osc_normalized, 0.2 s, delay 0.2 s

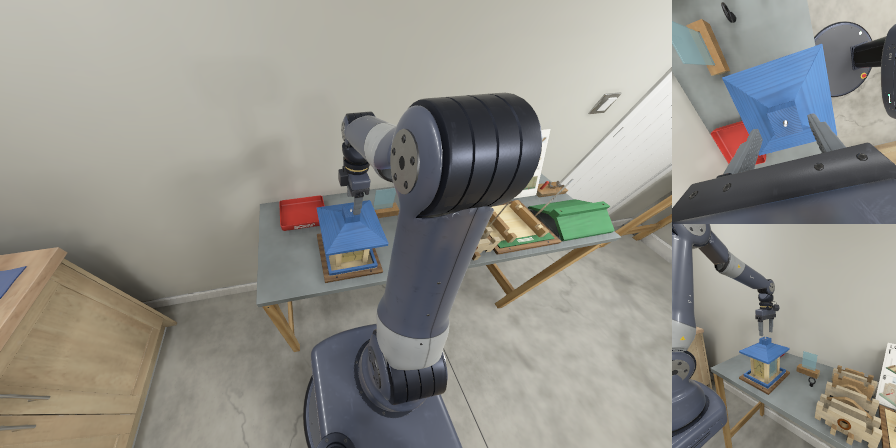R 478 -15 285, 0 0 -100, -100 2 0, 68. Base. Head -12 50. Camera 16 138 756, 63 -13 -77, -21 -98 0

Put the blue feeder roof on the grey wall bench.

[0.000, 0.001, -0.011, 0.000, 0.000, 0.000, -0.23, 0.000, 0.000, 0.000, 0.000, 0.000]
